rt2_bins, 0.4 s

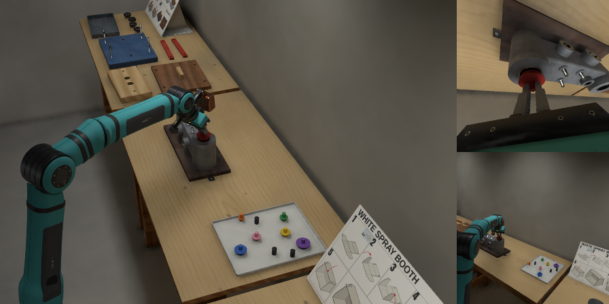R 795 364 994, 48 24 -85, -44 90 0, 11. Camera 108 -1276 2167, 35 73 -58, 90 -44 0

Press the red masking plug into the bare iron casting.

0 128 127 117 128 128 128 254
